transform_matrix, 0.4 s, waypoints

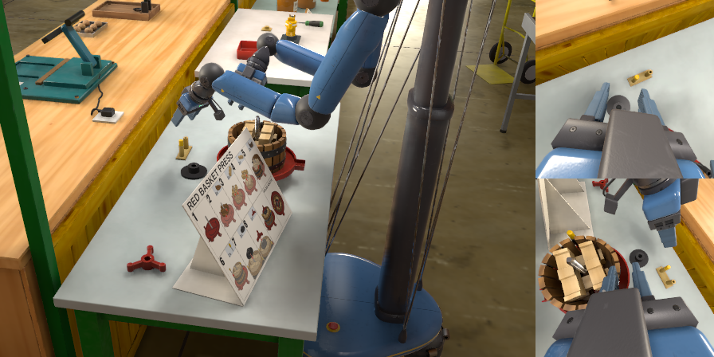R 465 -63 985, 34 66 -67, 94 -26 22, 28. L 623 2 948, 50 -33 -80, -55 -84 0, 53. Base. Camera 137 1609 1761, 11 -84 -53, -99 -15 3
right matrix: 0.031 0.940 0.338 0.465 0.701 -0.262 0.664 -0.063 0.713 0.216 -0.667 0.985; gripper: 0.028
left matrix: 0.670 -0.546 0.504 0.623 -0.438 -0.838 -0.325 0.002 0.600 -0.003 -0.800 0.948; gripper: 0.053
base: 0.000 0.000 0.000

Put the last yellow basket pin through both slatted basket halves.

right matrix: 0.082 0.959 0.271 0.521 0.764 -0.235 0.601 -0.184 0.640 0.157 -0.752 0.933
left matrix: 0.687 -0.510 0.518 0.653 -0.407 -0.860 -0.307 -0.070 0.602 0.000 -0.798 0.904
